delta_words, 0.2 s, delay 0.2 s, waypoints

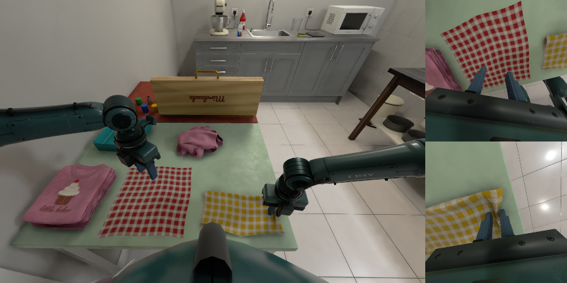R 202 533 236, -1 100 1, 99 1 -15, 16. L -197 404 300, 0 100 1, 86 0 -51, 41. Base. Head 0 43. Camera 1346, 0 68 73, 100 0 0

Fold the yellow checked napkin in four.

R left 2 down 2 tipaway 0 close 10 L right 0 tipaway 0 B500500500
